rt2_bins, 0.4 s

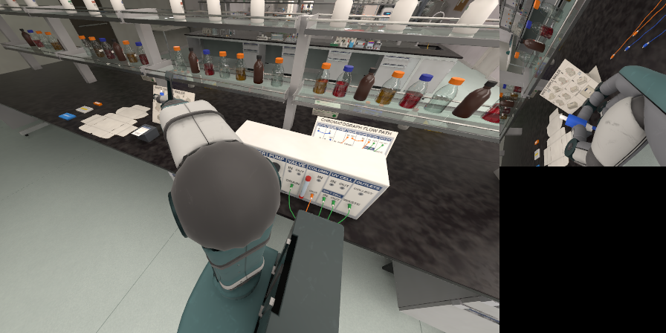R 504 -309 1334, 99 -10 6, -5 -83 -56, 1, tips 18 35 106, 20 57 108, 7 46 63. Base. Head -66 46. Camera -27 99 1590, 29 -64 -72, -91 -41 0

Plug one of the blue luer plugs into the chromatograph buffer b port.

0 128 128 128 128 128 128 255 128 128 128 128 128 128 128 128 128 69 128 127 128 128
